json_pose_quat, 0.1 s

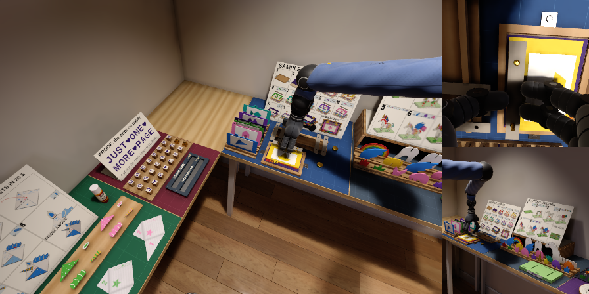R 828 -252 829, 0 -1 -100, -94 33 0, 12, tips 0 -19 158, 15 16 160, -15 16 160. Base. Camera 136 1 1588, 66 6 -75, 9 -100 0
{"arm": {"position": [0.828, -0.252, 0.829], "rotation": [0.003, 0.579, -0.815, 0.004], "gripper": 0.012, "thumb": [0.000, -0.019, 0.158], "index": [0.015, 0.016, 0.160], "middle": [-0.015, 0.016, 0.160]}, "base": [0.000, 0.000, 0.000]}

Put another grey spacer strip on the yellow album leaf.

{"arm": {"position": [0.828, -0.252, 0.816], "gripper": 0.000, "thumb": [0.000, -0.016, 0.157], "index": [0.015, 0.013, 0.159], "middle": [-0.015, 0.013, 0.159]}}
